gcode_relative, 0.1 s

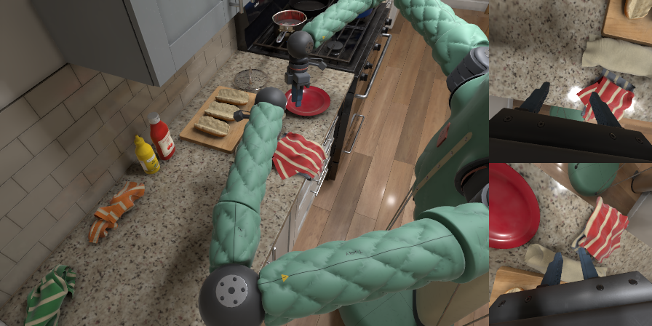R 603 -252 588, -3 21 -98, -56 80 19, 31. L 647 48 616, 18 -3 -98, -15 -99 0, 77. Base. Camera 411 681 1366, 27 -58 -76, -94 -33 -8

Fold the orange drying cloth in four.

T1 G91 G1 X0.4 Y-0.7 Z1.4 A-0.6 B-0.3 C1.6 S31.1
T2 G91 G1 X12.9 Y15.2 Z1.5
